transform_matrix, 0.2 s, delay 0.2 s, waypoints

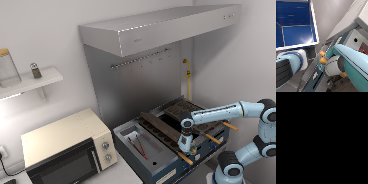R 240 222 951, 45 -46 -77, -55 53 -64, 0, tips 20 59 144, 25 69 152, 5 55 146, -14 58 143, -33 70 130. Camera -684 301 1862, 86 23 -45, 19 -97 -12
matrix: -0.704 -0.550 0.450 0.240 -0.710 0.534 -0.458 0.222 0.011 -0.642 -0.766 0.951; gripper: 0.000; thumb: 0.020 0.059 0.144; index: 0.025 0.069 0.152; middle: 0.005 0.055 0.146; ring: -0.014 0.058 0.143; little: -0.033 0.070 0.130

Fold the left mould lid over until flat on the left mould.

matrix: -0.706 -0.675 0.214 0.216 -0.708 0.674 -0.210 0.246 -0.002 -0.300 -0.954 0.939; thumb: 0.021 0.076 0.135; index: 0.023 0.044 0.142; middle: 0.006 0.053 0.146; ring: -0.015 0.059 0.144; little: -0.033 0.068 0.130
